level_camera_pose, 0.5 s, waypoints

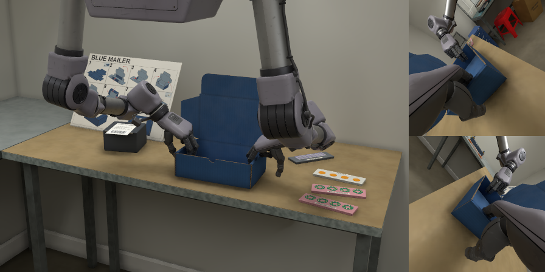R 188 572 1395, 6 97 25, -91 -5 41, 59, tips 15 12 125, 24 85 126, 5 86 126, -11 39 65, -27 38 60. L -63 570 1504, 15 97 20, -90 5 43, 29, tips 15 -25 125, 23 -70 125, 5 -70 126, -11 -40 66, -27 -38 59. Base. Camera 1415, 0 32 95, 100 -1 0
R547643599506597525409495541059t500500500i500500500m500500500r500500500l500500500 L484643626515597520410505543029t500500500i500500500m500500500r500500500l500500500 B500500500

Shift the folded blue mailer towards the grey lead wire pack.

R540643602507597524409497541039i498482498m500478495r500503504 L486643626514597520410504543028t500503500i500506498m500499500r500500501
